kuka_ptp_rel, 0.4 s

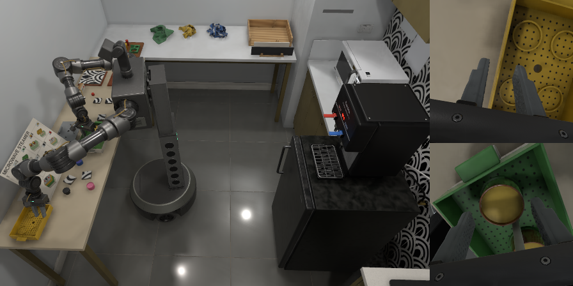R joints 102 -10 -108 110 -66 1 -33, 372 52 109, 3 4 -100, 88 -47 0, 68. L joints 99 46 -125 72 -70 -7 14, 582 564 88, 8 37 -93, 97 -22 0, 30. Torso joints 753. Base. Camera -198 1453 1522, -11 -64 -76, -99 17 0

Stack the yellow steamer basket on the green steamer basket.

R: PTP_REL {A1 6.96, A2 9.72, A3 5.28, A4 10.28, A5 -2.19, A6 4.17, A7 7.85}
R: GRIP(58.2)
L: PTP_REL {A1 -4.75, A2 -1.11, A3 -0.17, A4 -4.41, A5 4.32, A6 0.08, A7 -2.23}
